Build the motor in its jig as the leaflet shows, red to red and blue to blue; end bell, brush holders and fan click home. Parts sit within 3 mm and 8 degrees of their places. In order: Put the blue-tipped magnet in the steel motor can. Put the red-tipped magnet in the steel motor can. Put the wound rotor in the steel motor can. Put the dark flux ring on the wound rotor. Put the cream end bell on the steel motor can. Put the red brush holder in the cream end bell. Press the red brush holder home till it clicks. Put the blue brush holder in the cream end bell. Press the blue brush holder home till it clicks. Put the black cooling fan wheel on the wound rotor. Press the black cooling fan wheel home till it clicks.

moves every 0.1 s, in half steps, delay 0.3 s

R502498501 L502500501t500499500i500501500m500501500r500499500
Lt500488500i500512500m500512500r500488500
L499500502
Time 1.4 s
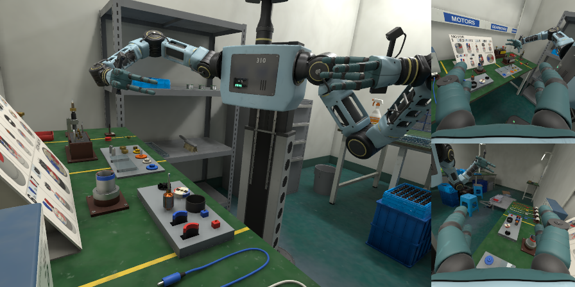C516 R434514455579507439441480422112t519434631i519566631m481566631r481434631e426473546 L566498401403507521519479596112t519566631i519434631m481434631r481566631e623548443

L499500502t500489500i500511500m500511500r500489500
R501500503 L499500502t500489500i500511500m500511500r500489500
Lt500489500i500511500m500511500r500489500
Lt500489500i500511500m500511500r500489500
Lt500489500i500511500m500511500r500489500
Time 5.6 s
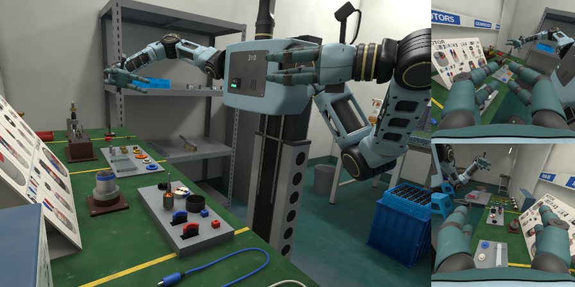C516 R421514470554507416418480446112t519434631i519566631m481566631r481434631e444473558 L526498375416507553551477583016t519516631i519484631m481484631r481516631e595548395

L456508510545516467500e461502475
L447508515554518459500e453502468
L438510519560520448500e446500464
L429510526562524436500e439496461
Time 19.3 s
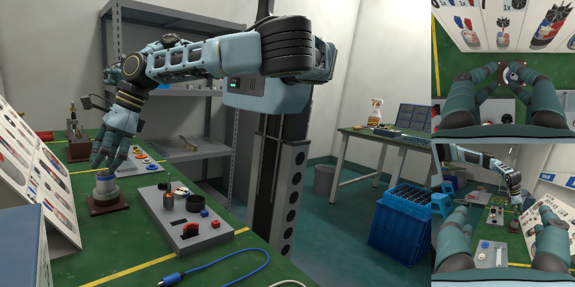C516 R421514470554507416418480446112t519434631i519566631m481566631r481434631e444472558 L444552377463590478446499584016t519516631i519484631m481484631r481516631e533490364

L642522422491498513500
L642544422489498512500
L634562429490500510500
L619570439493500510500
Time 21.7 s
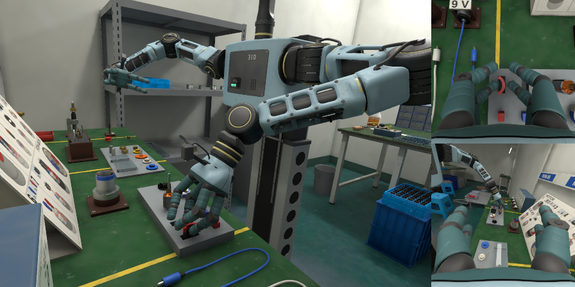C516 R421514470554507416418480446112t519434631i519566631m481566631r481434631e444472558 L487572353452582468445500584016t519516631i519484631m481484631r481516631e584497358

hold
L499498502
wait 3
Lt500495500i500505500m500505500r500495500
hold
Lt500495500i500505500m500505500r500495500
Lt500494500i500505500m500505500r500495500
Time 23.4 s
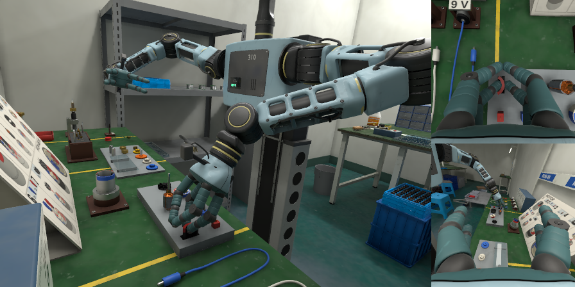C516 R421514470554507416418480446112t519434631i519566631m481566631r481434631e444472558 L487572353452582468445500584000t519506631i519493631m481492631r481508631e583497358

hold
L502492501
L502480501
L502462501
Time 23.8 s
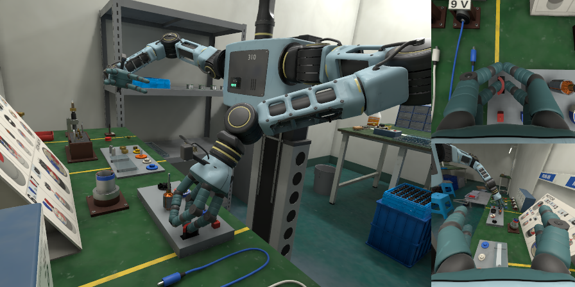C516 R421514470554507416418480446112t519434631i519566631m481566631r481434631e444472558 L487572353452582468445500584000t519506630i519493630m481491631r481509631e583497358

L502442501t500499499i500503499
L494424506
L484412512
Re499500497 L463416526e466476491
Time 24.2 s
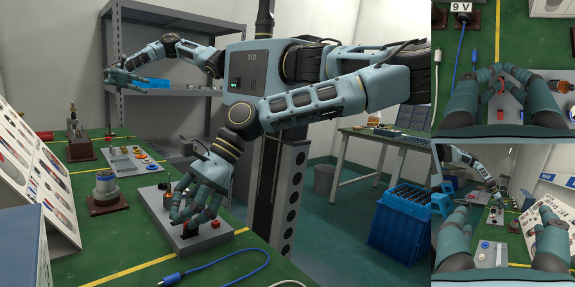C516 R421514470554507416418480446112t519434631i519566631m481566631r481434631e444472558 L487567353452582468445500584000t519506630i519493630m481491631r481509631e585496358

L441430539t500498500
L417452553
L401470565500498500500
L392484574t500498499
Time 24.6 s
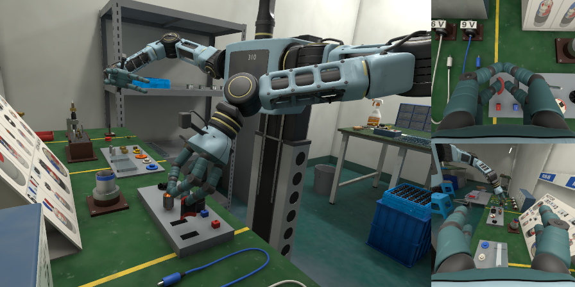C516 R421514470554507416418480446112t519434631i519566631m481566631r481434631e444473558 L483555356452582468445500584000t519506630i519493630m481491631r481509631e582493357

L389492576e358488506
L388496578
L386498577
L387498575499498502500
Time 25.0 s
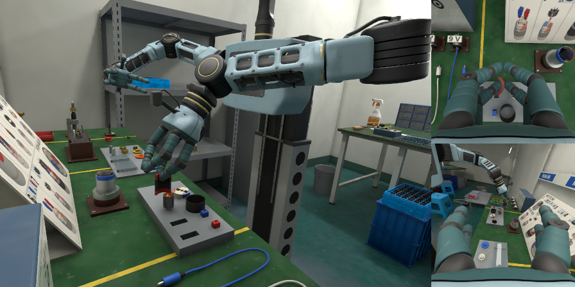C516 R421514470554507416418480446112t519434631i519566631m481566631r481434631e444472558 L467550366452582468444500583000t519506631i519493630m481491631r481509631e560491356

L390498575
L399500570
L412500562
L434498546501500503500
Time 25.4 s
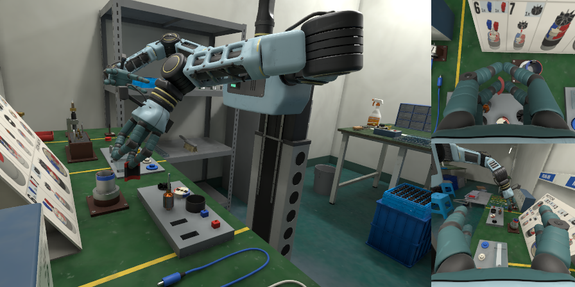C516 R421514470554507416418480446112t519434631i519566631m481566631r481434631e444472558 L447550378453582467444501583000t519506630i519493630m481491631r481509631e537490362

L456498531
L478498515
hold
hold
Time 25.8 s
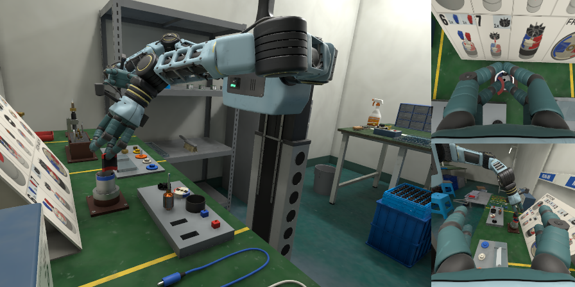C516 R421514470554507416418480446112t519434631i519566631m481566631r481434631e445472558 L432550389453582467443500582000t519506630i519493630m481491631r481509631e524492369

hold
L503500499
hold
hold
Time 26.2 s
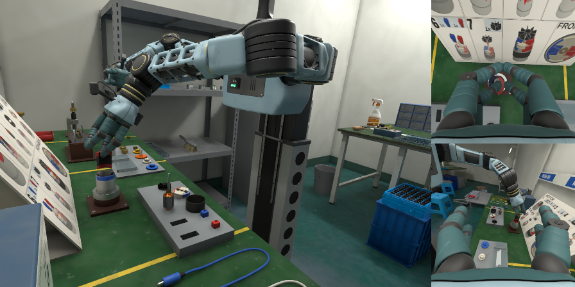C516 R421514470554507416418480446112t519434631i519566631m481566631r481434631e445472558 L430550389452582467443500582000t519506630i519493630m481491631r481509631e523492370

hold
L504498497
hold
L504498497
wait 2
L503504499
L503510499501498498500
L503518499
L503524499
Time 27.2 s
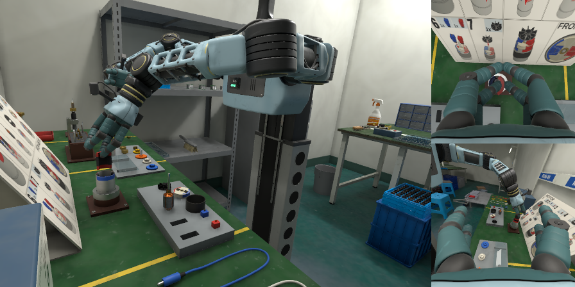C516 R421514470554507416418480446112t519434631i519566631m481566631r481434631e445472558 L431550389452582467443500582000t519506630i519493630m481491631r481509631e523492370

L503532499e493508505
L504538500
L504536500
L503530499
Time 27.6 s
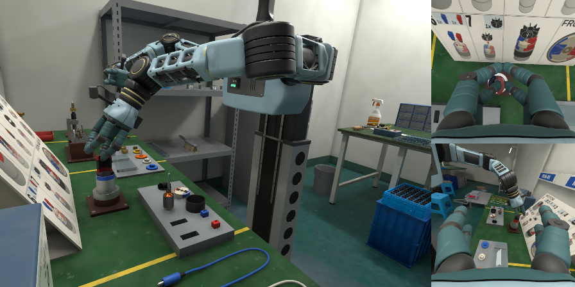C516 R421514470554507416418480446112t519434631i519566631m481566631r481434631e445473558 L431554389453582467442500582000t519506630i519493630m481491631r481509631e522493371

L503518499
hold
hold
hold
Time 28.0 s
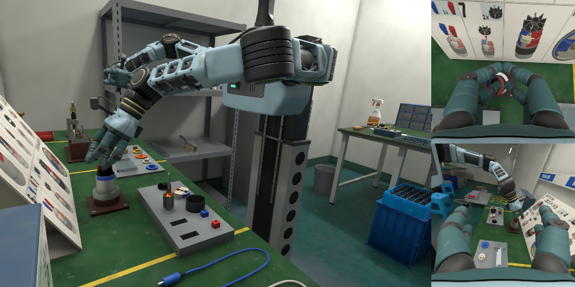C516 R421514470554507416418480446112t519434631i519566631m481566631r481434631e445473558 L431559389453582467443500582000t519506630i519493630m481491631r481509631e522495371

hold
Lt500501500i500501499m500502499r500498499
Lt500506500i500495500m500496500r500503500
Lt500509501i500492501m500493501r500507501
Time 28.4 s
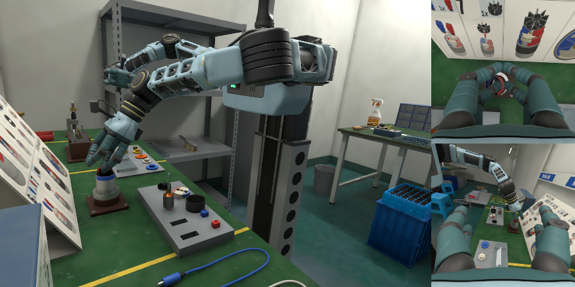C516 R421514470554507416418480446112t519434631i519566631m481566631r481434631e445473558 L431560389453582467443500582000t519506630i519493630m481491631r481509631e522495371

Lt500508500i500492501m500493500r500507500
Lt500505500r500505500
Lt500502500
Lm500499500
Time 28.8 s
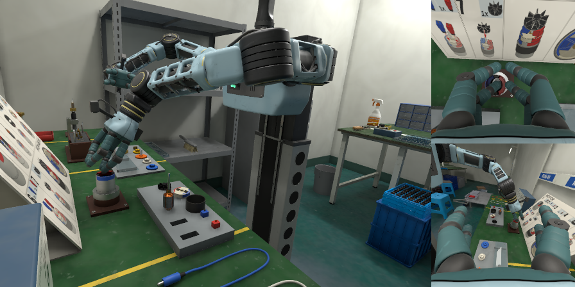C516 R421514470554507416418480446112t519434631i519566631m481566631r481434631e445473558 L431560389453582467443500582011t519514631i519487631m481486631r481514631e522495371

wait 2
L505492498t500502500i500498500m500499500r500501500
L511482497
L530462491500504500500r500501500
L554448484500508500500m500499500r500501500
L588446472500512500500
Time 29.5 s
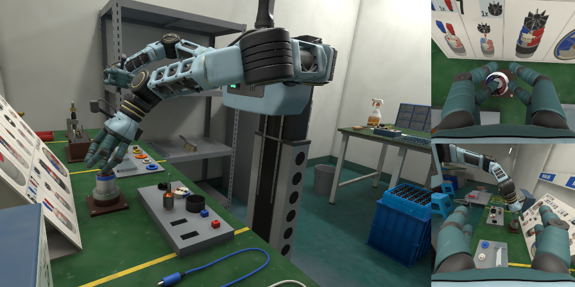C516 R421514470554507416418480446112t519434631i519566631m481566631r481434631e445473558 L431559389453582467443500582018t519517631i519483631m481484631r481516631e522495371

L614452461499516502500
L634468454499518502500
L644484452500518500500
L637494456501518498500
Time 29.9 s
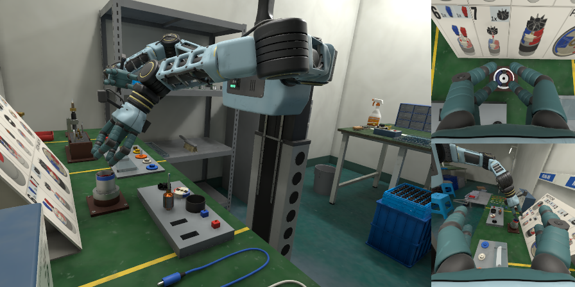C516 R421514470554507416418480446112t519434631i519566631m481566631r481434631e445473558 L440551386451582469447500585020t519518631i519482631m481483631r481517631e535490363

L622498463501516498500
L592500472500512500500
L565502480498508499500
L535502489
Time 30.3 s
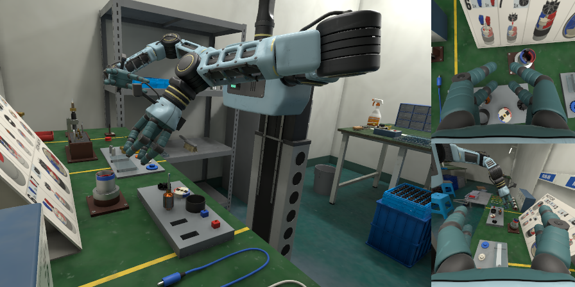C516 R421514470554507416418480446112t519434631i519566631m481566631r481434631e445473558 L462548378447581475456500590020t519518631i519482631m481482631r481518631e560490356

hold
hold
hold
L504498500
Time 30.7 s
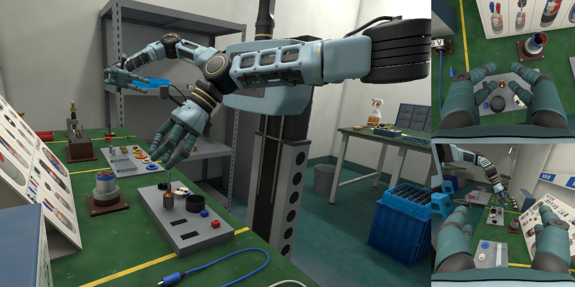C516 R421514470554507416418480446112t519434631i519566631m481566631r481434631e445473558 L472548375446581477460500592020t519518631i519482631m481482631r481518631e570491356

hold
hold
L502512501502502501500
L502524501e498500499
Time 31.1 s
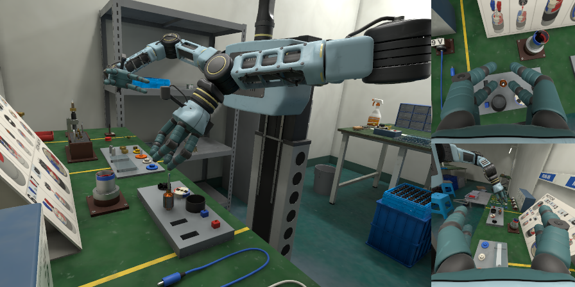C516 R421514470554507416418480446112t519434631i519566631m481566631r481434631e445473558 L473548375447581476460500592020t519518631i519482631m481482631r481518631e571491356

Re498500499 L504532502
L504534502
L504530500
L502524501
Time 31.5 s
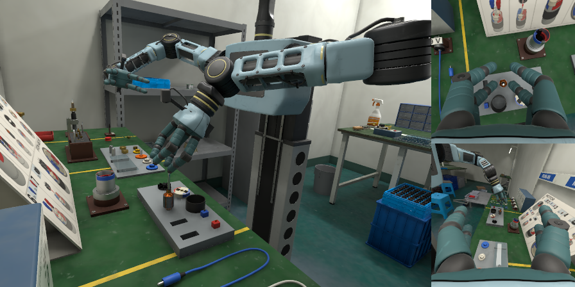C516 R421514470554507416418480446112t519434631i519566631m481566631r481434631e444472558 L473551375446581477461500592020t519518631i519482631m481482631r481518631e570491356

hold
L502508501
hold
hold
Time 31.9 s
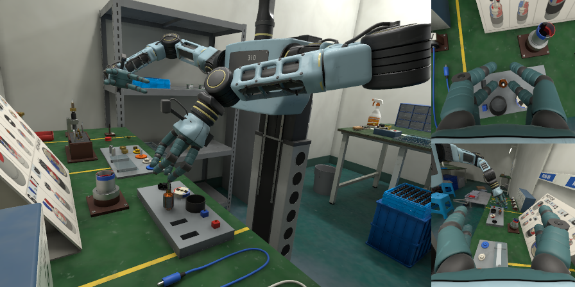C516 R421514470554507416418480446112t519434631i519566631m481566631r481434631e444473558 L473556375446581478461500592020t519518631i519482631m481482631r481518631e570493355

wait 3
L502498501
hold
hold
Lt500495500i500505500m500505500r500495500
hold
Lt500495500i500505500
Lt500495500i500505500m500505500r500495500
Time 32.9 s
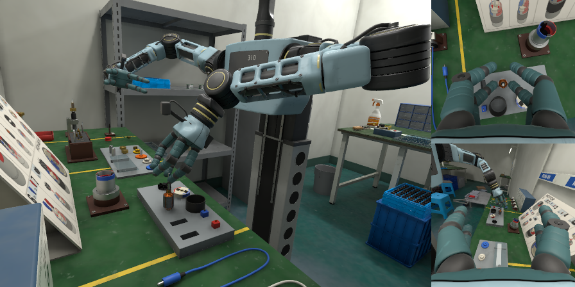C516 R421514470554507416418480446112t519434631i519566631m481566631r481434631e444473558 L473556376446581478461500592020t519518631i519482631m481483631r481517631e570493355

Lt500495500i500505500m500505500r500495500
Lt500495500i500505500m500505500r500495500
Lt500495500i500505500m500505500r500495500
Lt500495500i500505500m500501500r500499500
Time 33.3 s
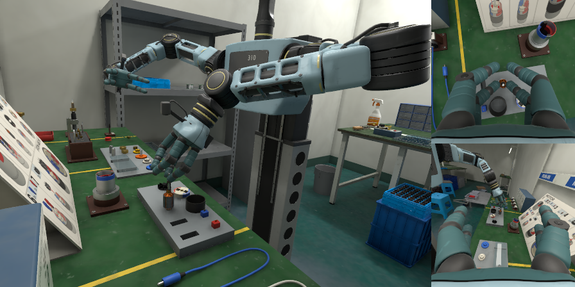C516 R421514470554507416418480446112t519434631i519566631m481566631r481434631e444473558 L473556376446581478461500592007t519511631i519488631m481488631r481512631e570493355

Lt500498499i500504498m500505498r500495498
L502500501t500496497i500508495m500510495r500490495
Lt500499498i500504497m500505497r500495497
Lt500499499m500504498
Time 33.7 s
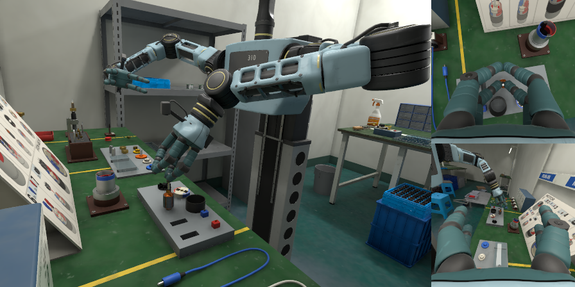C516 R421514470554507416418480446112t519434631i519566631m481566631r481434631e444473558 L473556376446581478461500592000t519506631i519493632m481491631r481509632e570493355

Lr500496498
hold
L502498501
L502490501
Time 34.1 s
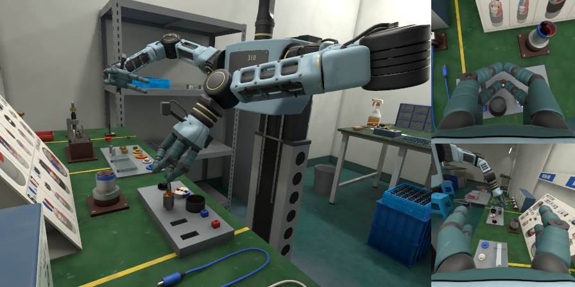C516 R421514470554507416418480446112t519434631i519566631m481566631r481434631e444473558 L473556376446581478461500592000t519507630i519493630m481491631r481509631e570493355

L502482501
L502462501
L499444502
L491426504
